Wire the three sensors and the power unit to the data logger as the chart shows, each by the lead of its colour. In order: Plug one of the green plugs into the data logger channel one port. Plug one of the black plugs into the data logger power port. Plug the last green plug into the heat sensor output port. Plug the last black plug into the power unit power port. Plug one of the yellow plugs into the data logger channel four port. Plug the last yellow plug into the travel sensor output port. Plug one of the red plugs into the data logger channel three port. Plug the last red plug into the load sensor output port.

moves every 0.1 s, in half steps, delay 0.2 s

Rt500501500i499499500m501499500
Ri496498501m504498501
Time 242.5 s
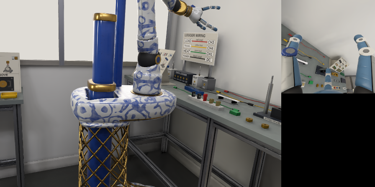C514 R604466600595526519529458414142t500418647i571541647m429541647e504437519

Rt500520506i483490505m517490505
Rt500522506i483490505m517490505
Rt500520505i483490504m517490504
Rt500512502i484491502m516491502
Rt500508501i487493501m513493501
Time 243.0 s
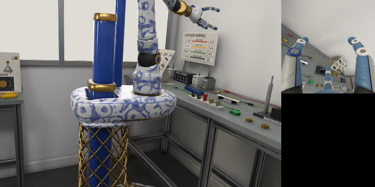C514 R604466600595526519529458414108t500439652i554531652m446531652e504437519

Rt500506500i490494500m510494500
Rt500505499i493496499m507496499
Rt500506498i494497498m506497498
Rt500508498i495497498m505497498
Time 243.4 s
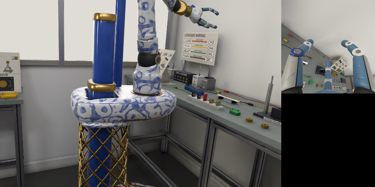C514 R604466600595526519529458414082t500448653i541524652m459524652e504437519

Rt500510497i495497498m505497498
Rt500511497i495497498m505497498
Rt500510496i495497497m505497497
Rt500507497i495497497m505497497 B500501500
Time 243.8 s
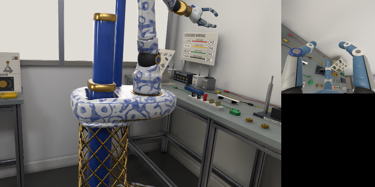C514 R604466600595526519529458414065t500459650i535520650m465520650e504437519

Rt500504498 B500505501
B500511502
B500516503
B501521505
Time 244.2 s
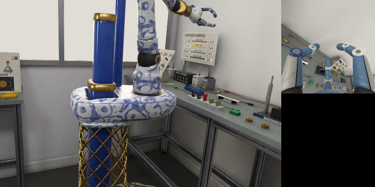C514 R603466603594526520530458414053t500466647i530517647m470517647e503437522

B501526506
B501531506
B500534507
B501538508
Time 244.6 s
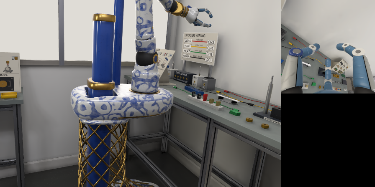C514 R599466615594526521531458415052t500466647i530517647m470517647e500437532

B501543509
B501546510
B500549510
B501550510
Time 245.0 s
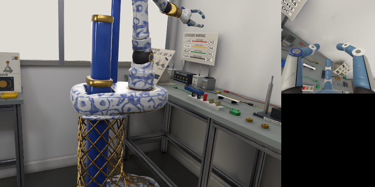C514 R592466634594526523533458416052t500466647i530517647m470517647e495437549

B501551511
B501553511
B501553511
B501553511
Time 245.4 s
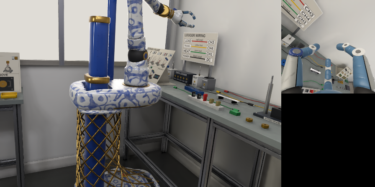C514 R582466658593526526536458417052t500466647i530517647m470517647e488437569

B501553511
B501552511
B501550511
B500547510
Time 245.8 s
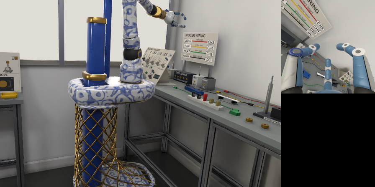C514 R571466682592526529538458418052t500466647i530517647m470517647e480437590

B500544509
B501541508
B501537508
B501533507
